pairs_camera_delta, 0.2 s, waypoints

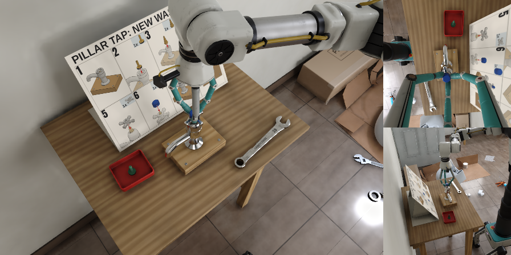R 5 -35 758, 0 54 84, -7 -84 54, 16, tips 0 -15 199, 9 10 198, -10 9 199. Base. Camera 1633, 0 -53 -85

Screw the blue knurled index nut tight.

position x=+2 y=+1 z=+0 rotation rx=-0.1 ry=+6.3 rz=+9.1 grip=-16 thumb thumb_x=+0 thumb_y=+15 thumb_z=-5 index index_x=-16 index_y=-7 index_z=-6 middle middle_x=+12 middle_y=-23 middle_z=-8 | base forward=+0 left=+0 turn_left=+0.0
